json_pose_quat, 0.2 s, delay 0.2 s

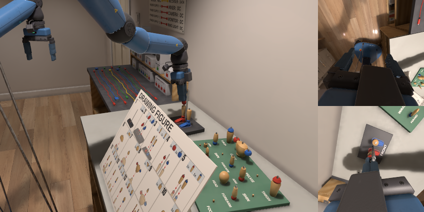R 461 -611 913, -10 -14 -98, -83 56 0, 5. L 512 13 1061, 0 0 -100, 0 -100 0, 94. Base. Camera -553 -503 1325, 91 0 -41, 1 -100 3
{"right": {"position": [0.461, -0.611, 0.913], "rotation": [0.078, 0.465, -0.881, 0.040], "gripper": 0.005}, "left": {"position": [0.512, 0.013, 1.061], "rotation": [0.000, 1.000, 0.000, 0.000], "gripper": 0.094}, "base": [0.000, 0.000, 0.000]}

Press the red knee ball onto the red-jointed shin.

{"right": {"position": [0.461, -0.612, 0.904], "gripper": 0.000}}
